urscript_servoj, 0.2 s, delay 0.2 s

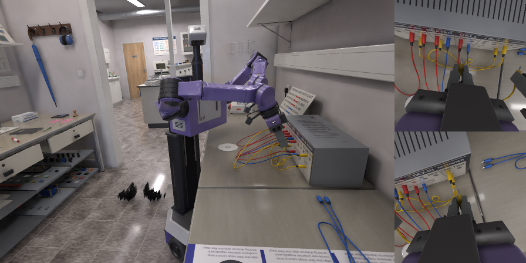R joints 122 36 62 91 -53 -70 39, 613 -127 161, 36 21 -91, 49 -87 0, 11. L joints 136 4 58 90 -40 -89 130, 520 8 177, 35 23 -91, 54 -84 -1, 11. Torso joints 625. Base. Camera 932 -921 486, -67 67 -31, 72 69 -6
servoj([2.1267, 0.6239, 1.0841, 1.5796, -0.9309, -1.2167, 0.6823]) # right
rq_move(225) # right
servoj([2.3655, 0.0680, 1.0050, 1.5706, -0.6981, -1.5606, 2.2624]) # left
rq_move(225) # left
set_torso([0.625])
set_base([0.000, 0.000, 0.0000])

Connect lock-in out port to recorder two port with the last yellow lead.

servoj([1.9466, 0.5319, 1.1368, 1.3572, -0.9427, -1.1590, 0.4423]) # right
rq_move(255) # right
servoj([2.3435, 0.0037, 0.9873, 1.4905, -0.6731, -1.5689, 2.2953]) # left
rq_move(254) # left
set_torso([0.626])
set_base([0.000, 0.000, 0.0005])
